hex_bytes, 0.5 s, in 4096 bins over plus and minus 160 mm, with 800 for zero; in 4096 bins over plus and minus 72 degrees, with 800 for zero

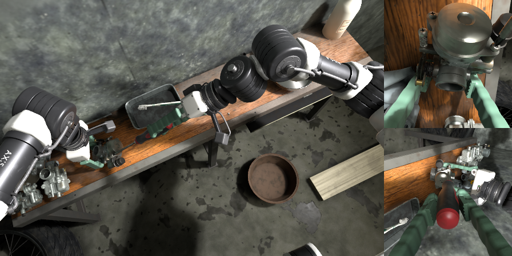R -116 614 241, -79 59 -18, -47 -77 -44, 26. L -336 775 218, -3 100 -1, 21 0 -98, 42. Camera 805, -5 93 37, 100 5 0

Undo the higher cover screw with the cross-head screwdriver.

80A80383A8007FB591FF4800800800800800800BB2
